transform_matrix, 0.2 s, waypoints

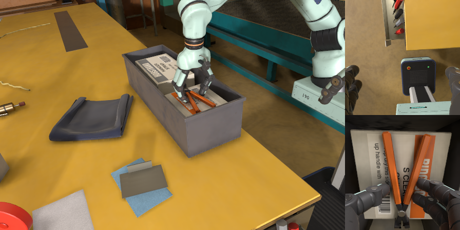R 664 -257 166, 2 -9 -100, 100 0 2, 45, tips 0 -35 176, 15 34 178, -15 30 178. L 492 201 277, 0 0 -100, 0 -100 0, 152, tips 0 92 177, 15 -91 178, -15 -91 178. Camera 1013 456 611, -29 -78 -56, -91 40 -9
right matrix: 0.006 1.000 0.020 0.664 0.996 -0.004 -0.090 -0.257 -0.089 0.020 -0.996 0.166; gripper: 0.045; thumb: 0.000 -0.035 0.176; index: 0.015 0.034 0.178; middle: -0.015 0.030 0.178
left matrix: 1.000 0.000 0.000 0.492 0.000 -1.000 0.000 0.201 0.000 0.000 -1.000 0.277; gripper: 0.152; thumb: 0.000 0.092 0.177; index: 0.015 -0.091 0.178; middle: -0.015 -0.091 0.178

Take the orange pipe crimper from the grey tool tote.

right matrix: 0.006 1.000 0.023 0.664 0.996 -0.004 -0.091 -0.257 -0.091 0.024 -0.996 0.164; gripper: 0.038; thumb: 0.000 -0.029 0.176; index: 0.015 0.035 0.178; middle: -0.015 0.028 0.178
left matrix: 1.000 0.000 0.000 0.493 0.000 -1.000 0.000 0.201 0.000 0.000 -1.000 0.277
